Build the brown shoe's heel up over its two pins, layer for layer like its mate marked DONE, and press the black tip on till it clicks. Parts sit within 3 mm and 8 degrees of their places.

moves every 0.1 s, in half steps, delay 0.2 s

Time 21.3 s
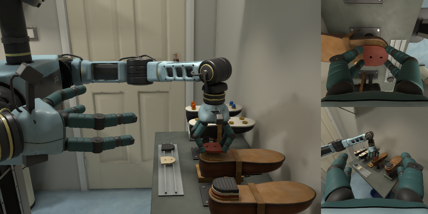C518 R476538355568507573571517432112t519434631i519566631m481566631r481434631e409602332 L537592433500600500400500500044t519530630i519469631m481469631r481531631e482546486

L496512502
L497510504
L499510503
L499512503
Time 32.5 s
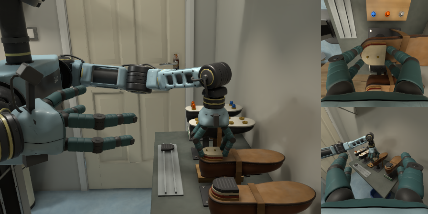C518 R476538355568507573571517432112t519434631i519566631m481566631r481434631e409602332 L536594433500600500600500498051t519534631i519466631m481466631r481534631e481553485

L404484579493502456500e468528668
L389496599491502457500e447532674
L387504613493502465500
L390514623496502479500
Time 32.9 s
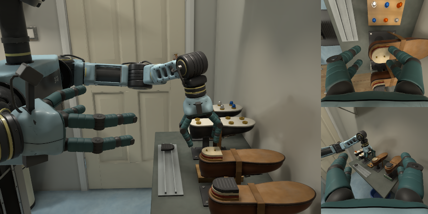C518 R476538355568507573571517432112t519434631i519566631m481566631r481434631e409602332 L528588440518598498598482498058t519537631i519463631m481462631r481537631e480554505

L401526631
L415538635
L434550641501500502500
L455560643
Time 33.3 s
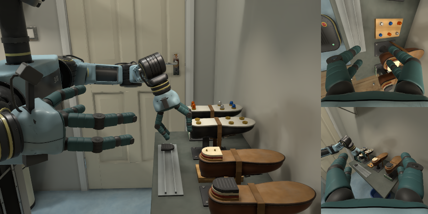C518 R476537355568507573571517432112t519434631i519566631m481566631r481434631e409602332 L511589459534594494594466498058t519537631i519463631m481462631r481537631e467559531

L475568646
L487576644
L496580640505502504500
L502586634509500509500
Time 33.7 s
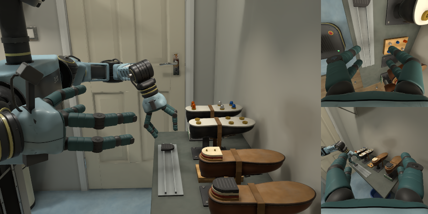C518 R476537355568507573571517432112t519434631i519566631m481566631r481434631e409602332 L502598482534594494594466498058t519537631i519463631m481462631r481537631e444557550

L506580616514500513500
L509570586516498519500
L507550553516498519500
L506530524513498516500
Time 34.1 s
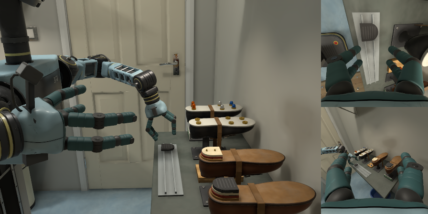C518 R476537355568507573571517432112t519434631i519566631m481566631r481434631e409602332 L502612504530595497595470497058t519537631i519463631m481462631r481537631e429553556

L503514510
L499504503505500504500
hold
L497500499
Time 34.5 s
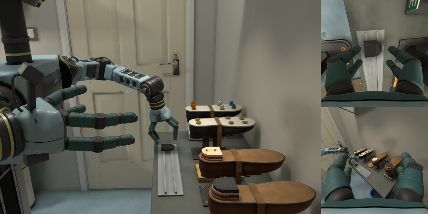C518 R476537355568507573571517432112t519434631i519566631m481566631r481434631e409602332 L503619511521598504598479496058t519537631i519463631m481462631r481537631e432555555

hold
hold
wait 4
L502516499497500515500
L504534500493500531500
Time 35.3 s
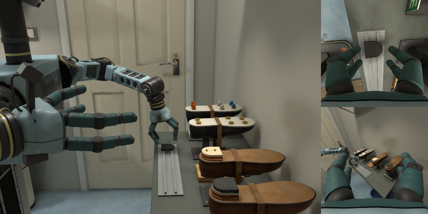C518 R476537355568507573571517432112t519434631i519566631m481566631r481434631e409602332 L503619511520598505598480495058t519537631i519463631m481462631r481537631e433556555

L507546501492500536500
L507546501493500531500
L503536501496500518500
L498524501
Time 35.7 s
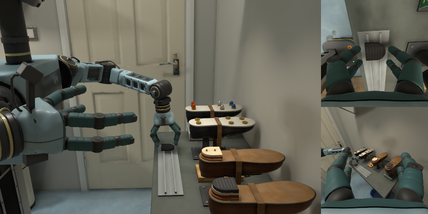C518 R476537355568507573571517432112t519434631i519566631m481566631r481434631e409602332 L504625511505600501600495496058t519537631i519463631m481462631r481537631e437559553

hold
L497506499
hold
Lt500494500i500506500m500506500r500494500
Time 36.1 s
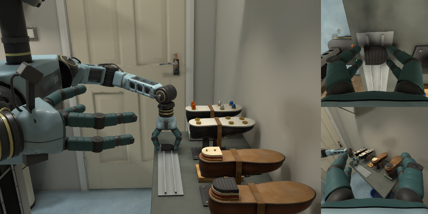C518 R476537355568507573571517432112t519434631i519566631m481566631r481434631e409602332 L504629511500600500600500496058t519537631i519463631m481462631r481537631e440562551

L500498500t500488500i500512500m500512500r500488500
Lt500488500i500512500m500512500r500488500
Lt500498500i500504500m500504500r500496500
Lt500492498i500515497m500515497r500486497
